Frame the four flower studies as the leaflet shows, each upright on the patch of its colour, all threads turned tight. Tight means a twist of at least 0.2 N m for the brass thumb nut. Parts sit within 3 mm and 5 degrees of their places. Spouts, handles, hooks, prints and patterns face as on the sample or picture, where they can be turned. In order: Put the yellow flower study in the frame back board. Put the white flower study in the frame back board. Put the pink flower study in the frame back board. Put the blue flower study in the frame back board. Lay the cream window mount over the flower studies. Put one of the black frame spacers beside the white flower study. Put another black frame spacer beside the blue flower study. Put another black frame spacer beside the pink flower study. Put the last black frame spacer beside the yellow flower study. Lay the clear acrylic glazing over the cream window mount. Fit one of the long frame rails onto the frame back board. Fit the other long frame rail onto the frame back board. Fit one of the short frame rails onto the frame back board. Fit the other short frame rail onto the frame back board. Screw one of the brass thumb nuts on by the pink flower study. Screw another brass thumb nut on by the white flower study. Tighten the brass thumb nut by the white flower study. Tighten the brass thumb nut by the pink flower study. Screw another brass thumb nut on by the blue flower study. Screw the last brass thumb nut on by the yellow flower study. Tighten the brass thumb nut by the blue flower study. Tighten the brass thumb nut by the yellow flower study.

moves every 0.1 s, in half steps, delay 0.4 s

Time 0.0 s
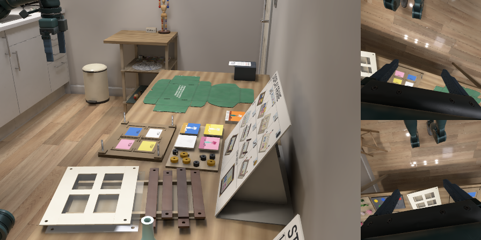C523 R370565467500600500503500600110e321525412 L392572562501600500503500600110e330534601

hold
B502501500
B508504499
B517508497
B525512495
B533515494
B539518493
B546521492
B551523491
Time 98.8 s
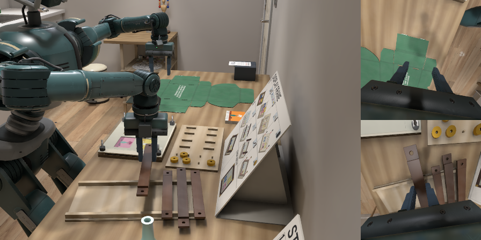C523 R475621476500600500600500501025e427551421 L476606626501600500401501515060e417566672

R461498597500506500500e553484569
R460500595502506500500e550492575
R458500596502506502500e547490580
R459500598500506502500
R461500597500506500500
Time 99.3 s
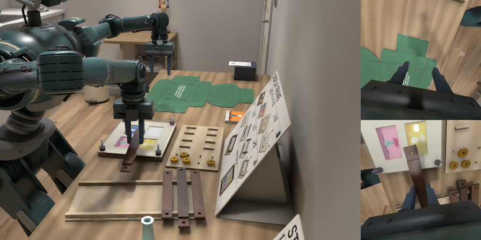C523 R463621503500600499600499495025e440547434 L476606626501600500401501515060e417566672

R460500595502506500500
R460500593502506500500
R460500593500506500500
R461502589500504500500
R472512567
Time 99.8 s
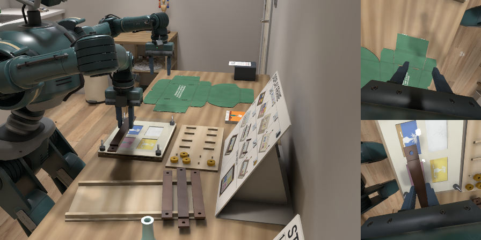C523 R452621529500600499599500489025e453545458 L476606626501600500401501515060e417566672

R483522537502502500500
R494518515
hold
R500500500
hold
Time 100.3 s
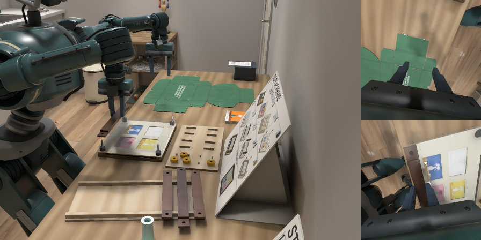C523 R442623554500600499599500485025e458547485 L476606626501600500401501515060e417566672

hold
R500504498
R500508498
R500510498
R500510500
R500510500e499498504
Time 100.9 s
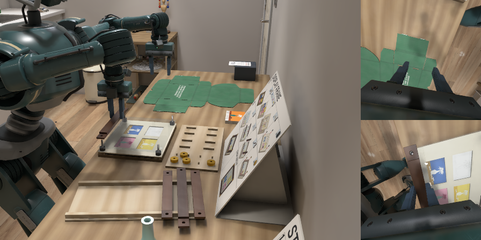C523 R441625555500600500599500484025e458547485 L476606626501600500401501515060e417566672

R500510500
R498510500
R498510500
R500510500
R500510500
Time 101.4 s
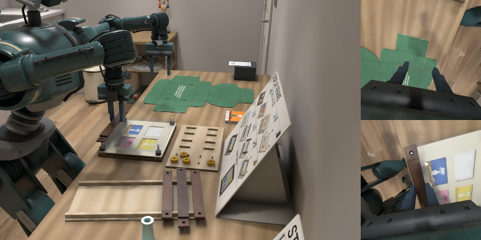C523 R441628554500600500599500484025e458548485 L476606626501600500401501515060e417566672

R500510500
R500510500
R500510500
R500510500
hold
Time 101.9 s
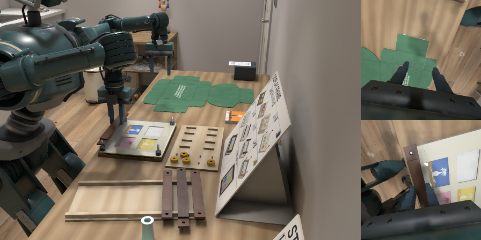C523 R441631554500600500599500484025e458549486 L476606626501600500401501515060e417566672

R500500500
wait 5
R500500500500500500510
R500500500500500500504
hold
hold
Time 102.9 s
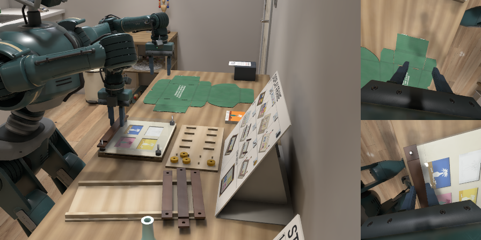C523 R441632554500600500599500484025e458550487 L476606626501600500401501515060e417566672

hold
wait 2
R500476500
R503454495
R518450471500498500500
R536456444500496500500
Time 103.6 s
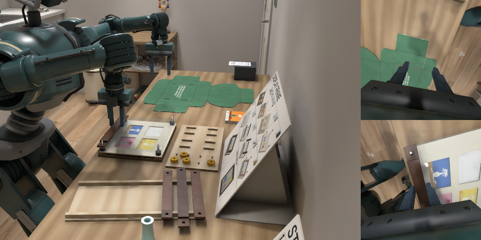C523 R441632554500600500599500484029e458550487 L476606626501600500401501515060e417566672

R551474423500496500500
R557492412498494500500
R559500408498494500500
R559500408500494500500
R559500410500494500500
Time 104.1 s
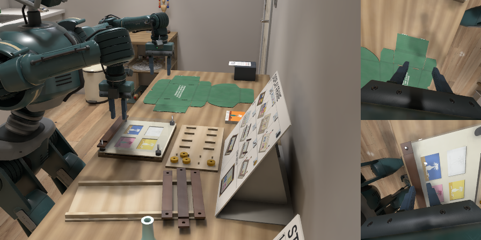C523 R445622548500600500599500486029e457545477 L476606626501600500401501515060e417566672

R559502410498494500500
R561502410498494500500
R559500410500496500500
R559500408500496500500e463506443
R559500408500494500500e467504455
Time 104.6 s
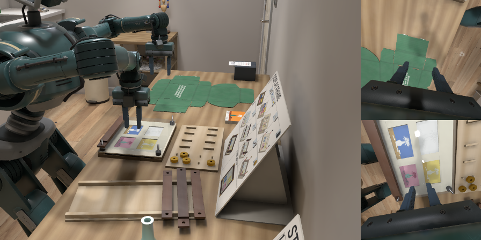C523 R461621524500600500600500491029e451547452 L476606626501600500401501515060e417566672

R561498410500494498500
R561500410500494498500
R559502410498494500500
R559500410498494500500
R559500410500494500500
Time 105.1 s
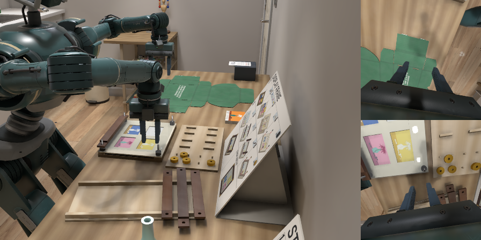C523 R477621499500600500600500496029e441550435 L476606626501600500401501515060e417566672

R555504414500494500500
R539516439
R521526468498498498500
R508522489
hold
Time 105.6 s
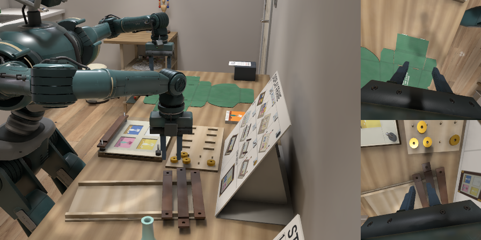C523 R495621471500600501600500502029e436554427 L476606626501600500401501515060e417566672

hold
hold
hold
R500518500
R500536500502500500500
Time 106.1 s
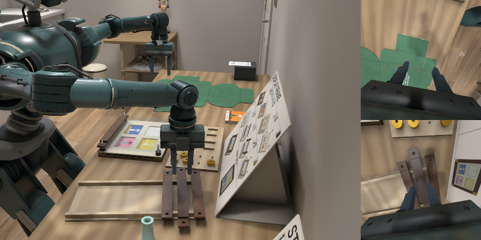C523 R499625465500600500600500503029e436557427 L476606626501600500401501515060e417566672

R500542500
R500536500
R500528500
R500522500e505504503
R500512502
R500504502
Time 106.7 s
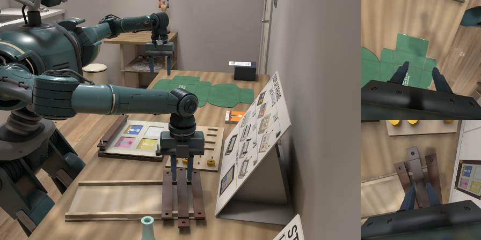C523 R499631465500600501600500503029e436559427 L476606626501600500401501515060e417566672

hold
hold
R500498500500500500484
hold
hold
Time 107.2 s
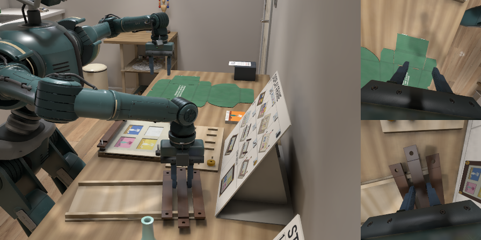C523 R499636465500600501600500503029e437561428 L476606626501600500401501515060e417566672

hold
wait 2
R500480500
R500456500
R498432510
R496424527500502500500
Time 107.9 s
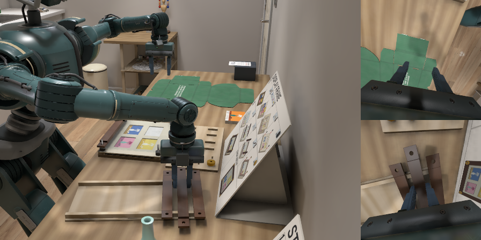C523 R499636465500600501600500503025e437561428 L476606626501600500401501515060e417566672

R491448558500504500500
R487480587500506500500e528480534
R485498597498506500500
R485500599500506500500
R485500601502506500500
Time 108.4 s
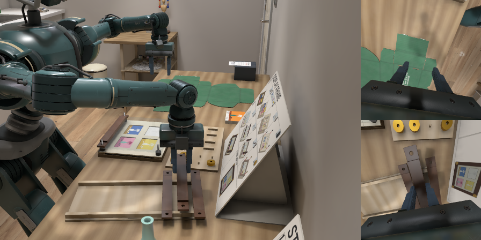C523 R499623468501600501600499503025e436555428 L476606626501600500401501515060e417566672

R483500602500506500500
R483500600500506500500
R483500602500506500500e534492565
R485500599502508500500e531492568
R485500599502508500500e529496572
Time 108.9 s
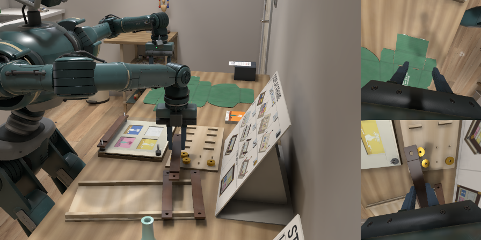C523 R494621496500600500600500496025e447552442 L476606626501600500401501515060e417566672

R485500599500506500500
R485500599500506500500
R485500597500506500500
R484502594500506500500
R488512567502504500500
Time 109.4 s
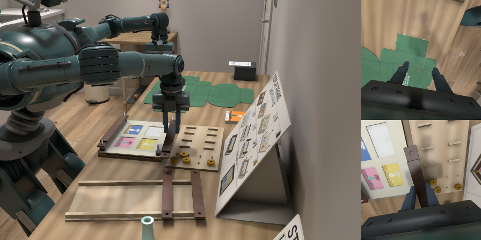C523 R490621521500600500600500490025e454551457 L476606626501600500401501515060e417566672

R494522537502502500500
R500516514
R501506504
hold
hold
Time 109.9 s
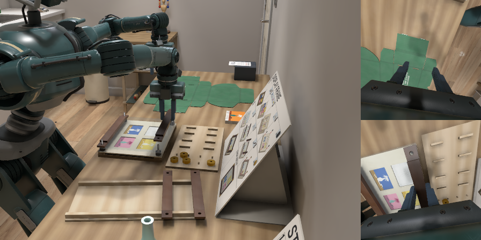C523 R486622546500600500599500485025e459552477 L476606626501600500401501515060e417566672

hold
R500504500
R500510500
R500512500
R500510500
R500510500
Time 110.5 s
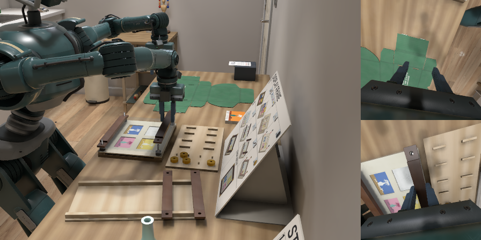C523 R486624547500600500599500485025e459554479 L476606626501600500401501515060e417566672

R500510500
R500510500
R502510500
R502510500
R500510500
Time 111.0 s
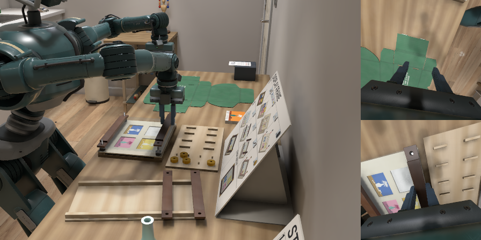C523 R486627547500600500599500485025e459556479 L476606626501600500401501515060e417566672

R500510500
R500510500
R500510500
R500510500
hold
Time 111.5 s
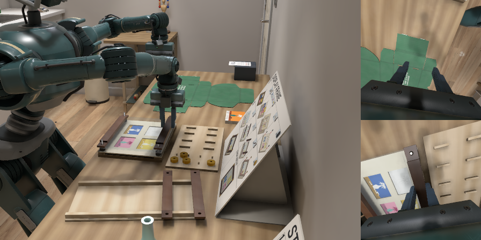C523 R487630547500600500599500485025e460557480 L476606626501600500401501515060e417566672

R500500500
hold
hold
hold
hold
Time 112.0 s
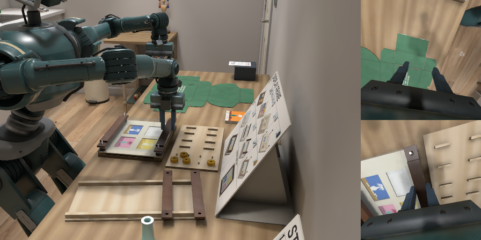C523 R487632547500600500599500485025e460558480 L476606626501600500401501515060e417566672

hold
R500500500500500500510
R500500500500500500504
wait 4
R500478500
R499458494
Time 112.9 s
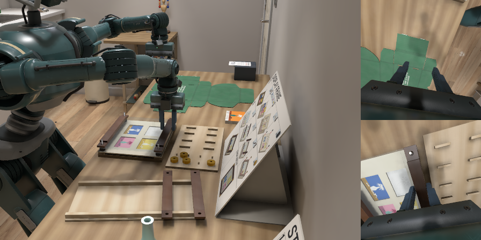C523 R487632547500600500599500485029e460558480 L476606626501600500401501515060e417566672

R501450469
R501454441500496500500
R503470418500494500500
R503490402498494500500
R504500396498494500500
R504502396500494500500
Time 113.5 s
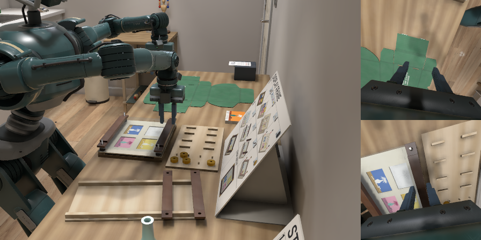C523 R487624543500600500599500485029e459554476 L476606626501600500401501515060e417566672

R504500398500494502500
R504500396500494502500
R502500396500494500500e458500428
R502502396498494500500e455496434
R504500396498494500500
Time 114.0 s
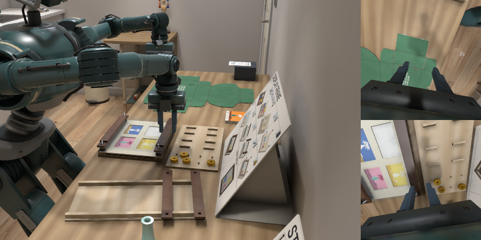C523 R488621516501600501600499491029e453551454 L476606626501600500401501515060e417566672

R504500396500494500500
R504500398500494500500
R504500398498492500500
R504502398498492500500
R503504404500494500500
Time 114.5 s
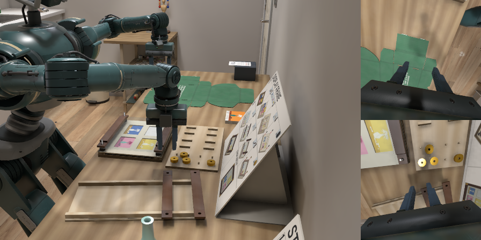C523 R489621488500600500600500497029e441552434 L476606626501600500401501515060e417566672

R501516431
R501528465e491508491
R502522488
hold
hold
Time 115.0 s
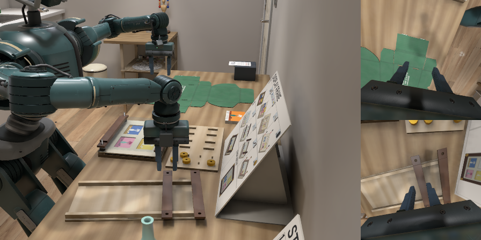C523 R490622461501600501600499503029e428555421 L476606626501600500401501515060e417566672

hold
hold
R500518502500498500500
R500536502
R500540500
R500536500
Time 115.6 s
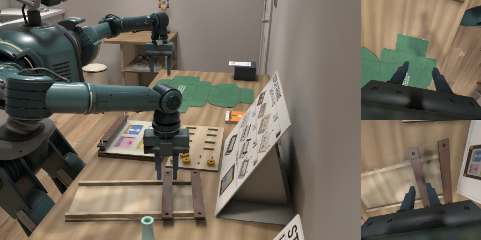C523 R490625458501600500600499503029e427556419 L476606626501600500401501515060e417566672

R498530500
R500522500
R500512500
hold
hold
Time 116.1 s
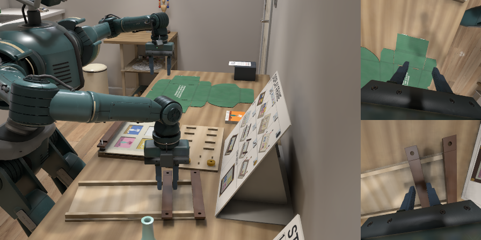C523 R490635458500600500600500504029e428560420 L476606626501600500401501515060e417566672

hold
R500500498500500500484
hold
hold
hold
hold
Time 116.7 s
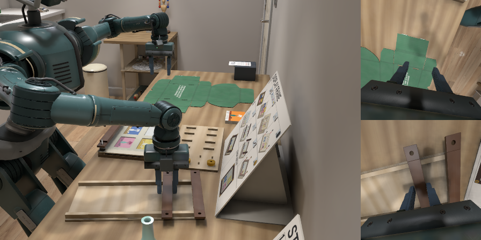C523 R490636458500600500600499504026e428561420 L476606626501600500401501515060e417566672

hold
R500478500
R500454502
R498432512498496500500
R494426529498490500500e503466508
R489450558500480500500e515472516
R481482586500470502500e528482526
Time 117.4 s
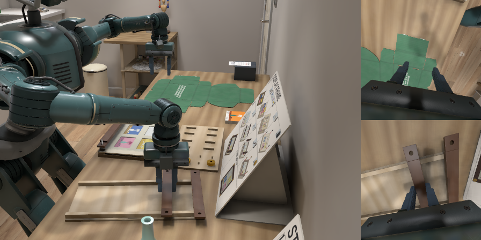C523 R490633458501600500600499504025e428560420 L476606626501600500401501515060e417566672

R479498598500466502500
R477500601500466500500
R477500601502466500500
R477500601502464500500
R477502601500464502500
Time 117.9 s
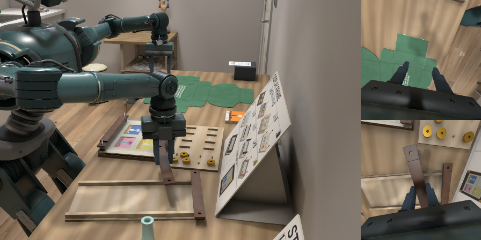C523 R487621473500600499598500522025e430553423 L476606626501600500401501515060e417566672

R479500600500466500500e546490562
R479500598500466500500
R477500599502466500500
R477500599502466500500
R479500600502464500500
